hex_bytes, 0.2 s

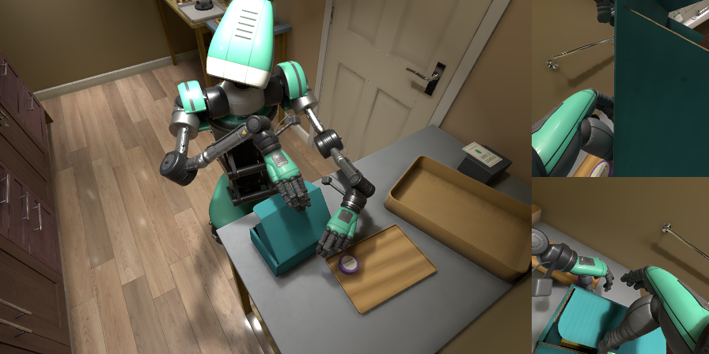R 73 655 497, 25 95 -21, 40 -30 -87, 96, tips 15 -12 123, 21 106 124, 4 106 125, -13 107 121, -28 104 102. L 155 779 383, -33 83 -44, 42 55 72, 24, tips 16 -27 124, 24 -66 125, 6 -66 125, -10 -40 66, -22 -39 60. Base. Camera 1693, -2 76 65, 100 2 0

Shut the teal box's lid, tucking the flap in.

7F48387D17FA8137C806F7F685880C7FD7C28078017B88007FF7B08048017CB818800800800800800800C0B800800800800800800800800800800800800800800800800800800
